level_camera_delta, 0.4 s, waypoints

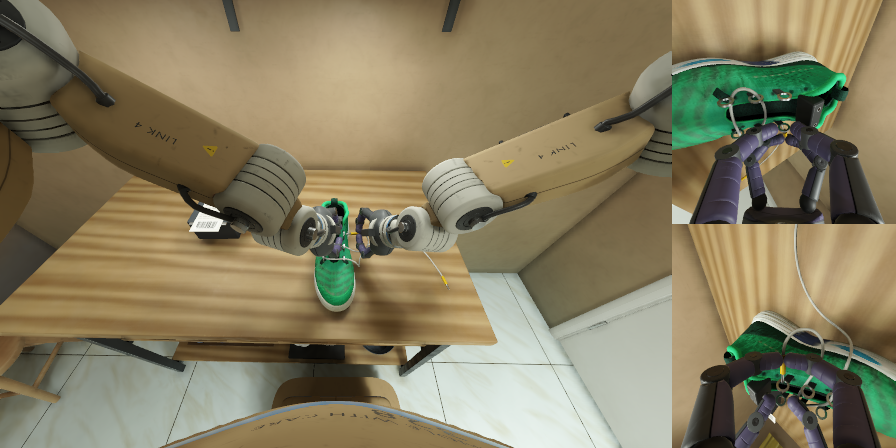R 53 432 353, -35 74 57, 2 62 -79, 0, tips 0 -9 130, 0 8 131. L 5 402 329, 30 76 57, -5 -59 81, 13, tips 0 15 146, 0 -14 146. Base. Head 0 48. Camera 521, 0 75 67, 100 0 0

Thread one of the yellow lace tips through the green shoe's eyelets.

R488497495499503499499t500505497i500493496 L501504503500500500499t500500501i500500501 B500500500 E500499
